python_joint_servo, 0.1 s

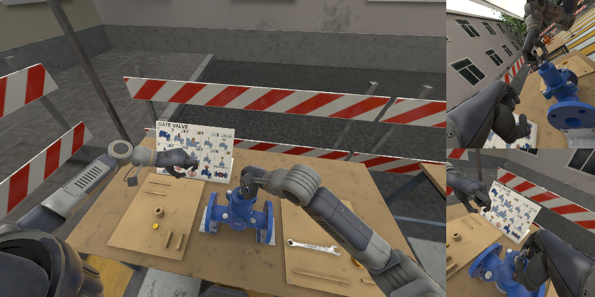R joints 38 46 -77 116 36 -78 52, 429 1 1014, -9 33 -94, 96 28 0, 5, tips 17 32 105, 18 60 106, 6 43 73, -10 41 65, -21 39 59. L joints 75 60 -88 87 120 -60 -74, 479 201 998, 17 -42 -89, -33 83 -45, 13, tips 18 -27 107, 17 -67 107, 6 -43 74, -10 -40 66, -22 -39 59. Torso joints 650. Base. Camera 114 14 1514, 70 12 -70, 17 -99 0
right.servo_j([0.657, 0.800, -1.343, 2.019, 0.632, -1.353, 0.901])
right.gripper.move(0.005)
right.move_thumb(0.017, 0.032, 0.105)
right.move_index(0.018, 0.060, 0.106)
right.move_middle(0.006, 0.043, 0.073)
right.move_ring(-0.010, 0.041, 0.065)
right.move_little(-0.021, 0.039, 0.059)
left.servo_j([1.306, 1.053, -1.540, 1.523, 2.093, -1.054, -1.288])
left.gripper.move(0.013)
left.move_thumb(0.018, -0.027, 0.107)
left.move_index(0.017, -0.067, 0.107)
left.move_middle(0.006, -0.043, 0.074)
left.move_ring(-0.010, -0.040, 0.066)
left.move_little(-0.022, -0.039, 0.059)
torso.move(0.650)
base.move(0.000, 0.000, 0.000)

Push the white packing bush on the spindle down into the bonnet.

right.servo_j([0.604, 0.759, -1.350, 2.054, 0.461, -1.445, 1.092])
right.gripper.move(0.009)
right.move_thumb(0.018, 0.030, 0.107)
right.move_index(0.017, 0.065, 0.108)
right.move_middle(0.006, 0.044, 0.074)
right.move_ring(-0.010, 0.041, 0.066)
right.move_little(-0.021, 0.039, 0.060)
left.move_ring(-0.010, -0.040, 0.065)
